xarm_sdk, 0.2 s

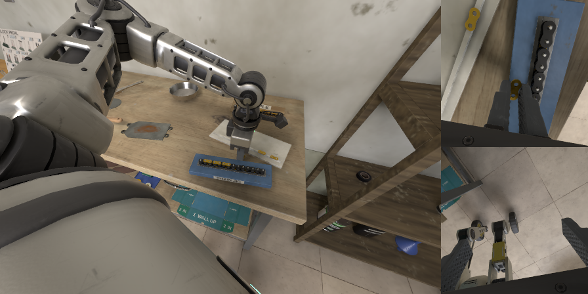R 372 -279 236, 0 0 -100, 0 -100 0, 110. L 380 191 60, 1 0 -100, -94 -35 -1, 11. Base. Head 39 48. Camera 102 49 428, 53 42 -74, 62 -78 0
right.set_servo_cartesian([372.5, -279.3, 235.5, -180.0, 0.0, -0.1])
right.set_gripper_position(850)
left.set_servo_cartesian([379.9, 191.0, 60.4, -179.6, -0.1, -69.5])
left.set_gripper_position(86)
base.move(0.0, 0.0, 0.0)
head.move(38.6, 47.7)

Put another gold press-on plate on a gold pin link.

right.set_servo_cartesian([372.6, -279.3, 235.4, -180.0, 0.0, -0.1])
left.set_servo_cartesian([354.1, 187.2, 56.9, -180.0, 0.1, -64.0])
left.set_gripper_position(2)
base.move(0.2, -0.1, 0.0)
